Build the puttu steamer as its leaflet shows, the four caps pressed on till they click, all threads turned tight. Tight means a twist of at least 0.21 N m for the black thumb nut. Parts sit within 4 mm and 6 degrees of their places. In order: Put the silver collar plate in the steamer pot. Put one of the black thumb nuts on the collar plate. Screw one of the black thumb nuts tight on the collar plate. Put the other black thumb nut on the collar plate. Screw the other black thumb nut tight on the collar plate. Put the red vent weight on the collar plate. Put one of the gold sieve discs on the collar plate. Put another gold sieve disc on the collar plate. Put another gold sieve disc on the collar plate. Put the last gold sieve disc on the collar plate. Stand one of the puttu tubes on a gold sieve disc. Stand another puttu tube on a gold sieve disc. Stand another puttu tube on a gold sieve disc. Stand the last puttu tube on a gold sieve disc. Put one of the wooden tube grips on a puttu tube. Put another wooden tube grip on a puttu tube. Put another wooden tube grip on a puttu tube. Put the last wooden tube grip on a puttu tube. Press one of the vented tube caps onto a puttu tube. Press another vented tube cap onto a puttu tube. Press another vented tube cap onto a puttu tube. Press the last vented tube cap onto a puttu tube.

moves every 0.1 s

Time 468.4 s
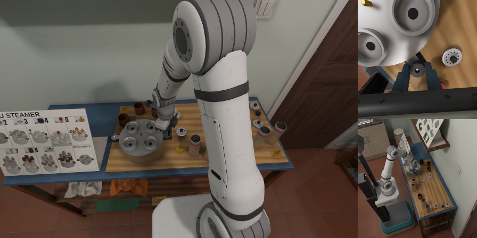C550 R486661360500600500553500585027e511528312

R500500500501563500500
R500500501501563500500
R500500501501562500500
R500500501501562500500
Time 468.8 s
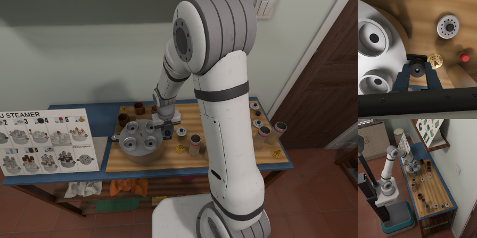C550 R486661360500600499597500524027e511528312

R500500501501562500500
R500500501501563499500
R500500501501563499500
R500500501501563500500
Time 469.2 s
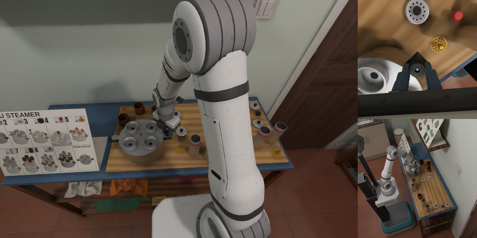C550 R486661360500600500581500442027e511528312

R500500501500562500500
R501500501500562500500
R501500500501562500500
R501500500501559500500
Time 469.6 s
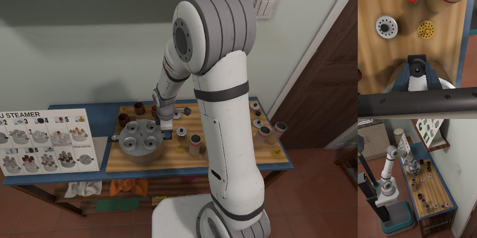C550 R486661360500600500498500400027e511528312

R501500500500539500500
R501500500500517500500
R500500500
hold
hold
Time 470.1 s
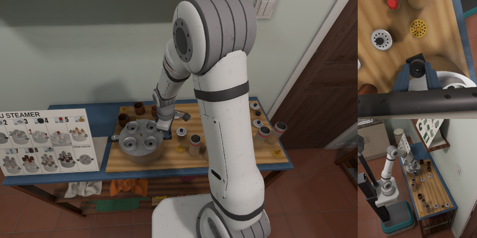C550 R486661360500600500474500403027e511528312

R500500500500515500500
R500500500500528500500
R500500500500524500500
hold
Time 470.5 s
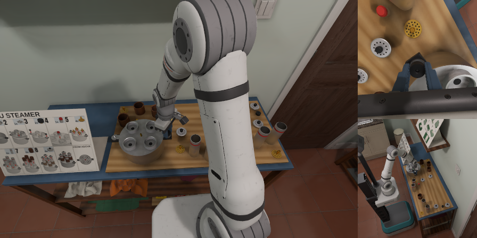C550 R486661360500600500453500412026e511528312

hold
hold
R500500500500507500500
R500500500500512500500
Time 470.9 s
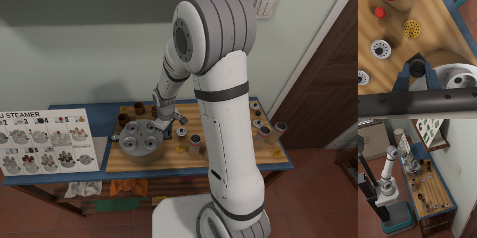C550 R486661360500600500448500415026e511528312

R500500500501510500500
hold
R500500500500502500500
hold
hold
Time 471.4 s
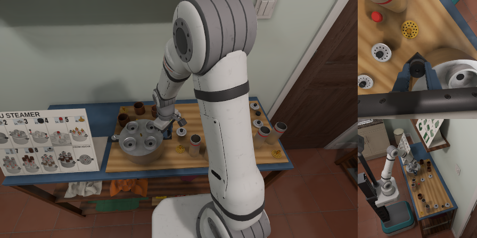C550 R486661360500600500441500419026e511528312

R500500500500501500516
hold
hold
hold
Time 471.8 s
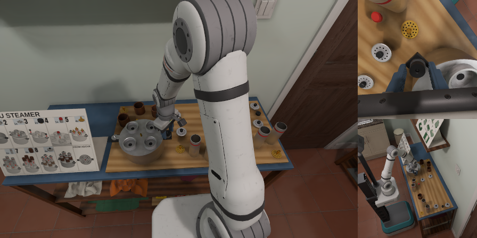C550 R486661360500600500441500419042e511528312

hold
hold
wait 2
R502484501500498500500
R508470503500494500500
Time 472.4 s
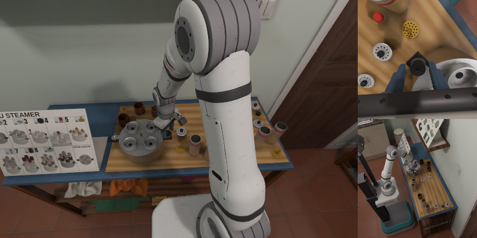C550 R487658360500600500442500418042e512527310

R523467509500488500500
R539477515500482500500
R549490520500478500500
R553499521500476499500
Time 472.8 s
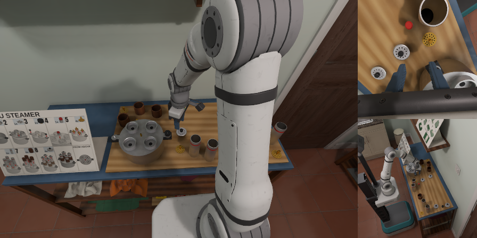C550 R502650367499600500465500406042e520523306

R553506520500475499500
R552509520500474499504
R552510520500473500500
R553510521500473499500
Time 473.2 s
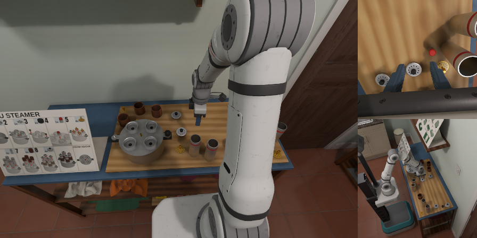C550 R523653375499600500500500400046e528526312

R553510521500472499500
R552510521500471499500
R552510520500471500500
R552510520500471500500
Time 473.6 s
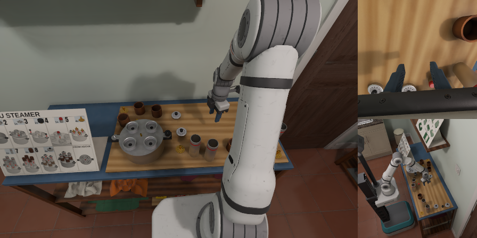C550 R544657384499600500539500408046e537530320

R552510520500471499500
R552510520500471499500
R552510520500471499500
R552510520500471500500
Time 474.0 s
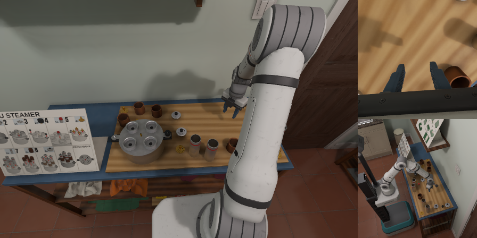C550 R565661392500600500572500431046e548536328

R552510520500472500500
R552510520500473500500
R552509520500473499500
R552509520500474499500
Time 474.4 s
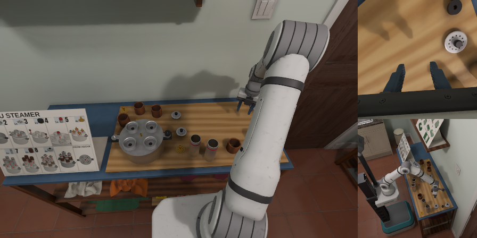C550 R586665400500600500593500463046e559545334

R552510520500475499500
R552511520501476500500
R549513519501477500500
R545514517500480500500
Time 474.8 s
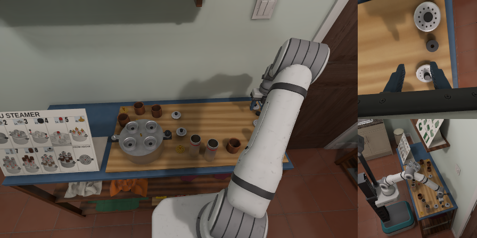C550 R606670408499600500600501495046e570557340

R532517512500486499500
R519517507500492499500
R506511503
hold
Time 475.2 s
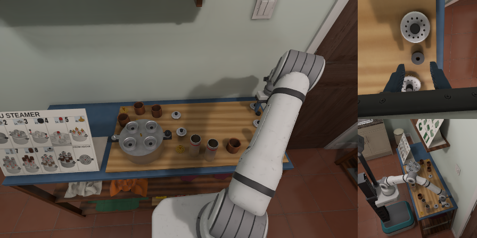C550 R613675411500600500600500505046e576566344

hold
R500500499
hold
R501504501
R501511504
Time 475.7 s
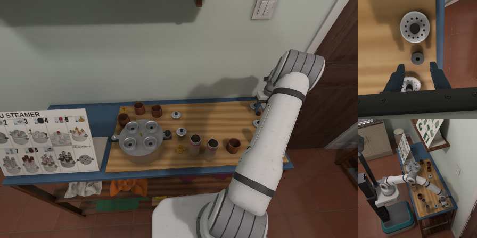C550 R613676411500600500600500505046e576566344

R501516505
R501516503
R500513501
R500511500
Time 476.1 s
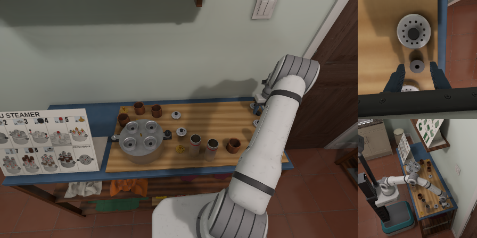C550 R614682413500600500600500505046e577571346

R500508500
hold
hold
R500499500500500500468
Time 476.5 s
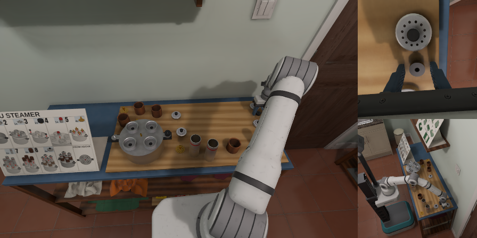C550 R614684413500600500600500505046e577572346

hold
hold
hold
hold
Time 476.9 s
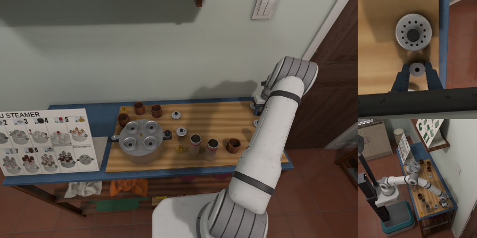C550 R614684413500600500600500505027e577572347

hold
hold
hold
R498484499
R493469498500499500500
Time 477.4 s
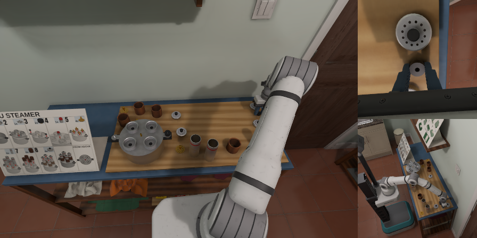C550 R613682412500600500600500505026e577571346

R476466493501496500500
R458476488500492500500
R446485485500490500500
R444487485499490500500
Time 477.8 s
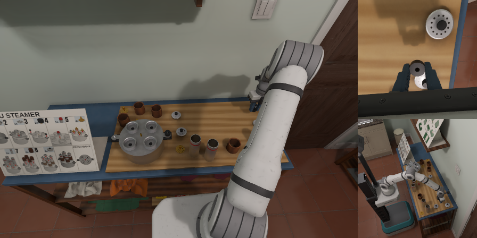C550 R599672409501600501599499514026e568557341

R445489484499490501500
R445490484500489501500
R444491484500489501500
R444490484500489500500
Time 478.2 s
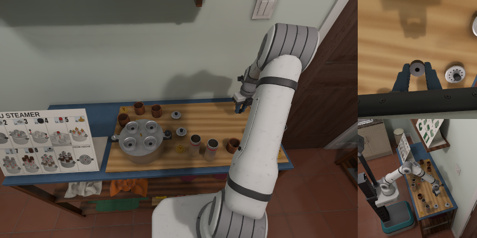C550 R577668402500600501596500528026e556546337

R444490484499488500500
R444490484500488500500
R444490484500488501500
R444490485500488501500
